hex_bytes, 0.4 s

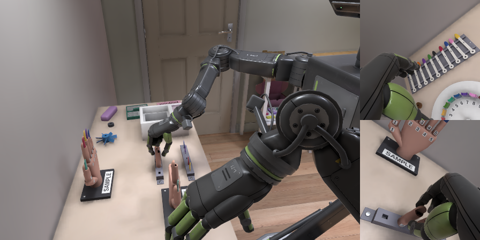R -94 527 741, -13 99 -1, -99 -13 3, 12, tips 15 27 125, 15 65 126, 6 43 74, -10 40 66, -22 39 60. L 39 339 265, 0 100 0, 99 0 13, 96, tips 15 12 123, 21 -106 124, 4 -106 125, -13 -107 122, -28 -104 102. Base. Camera 609, -1 47 88, 100 3 0

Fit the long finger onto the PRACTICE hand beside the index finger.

7FE7FA82480E80280AF9280183F7FD80D7B47FA800800800800800800800800800800800800800800800000800800800800800800800800800800800800800800800800800800
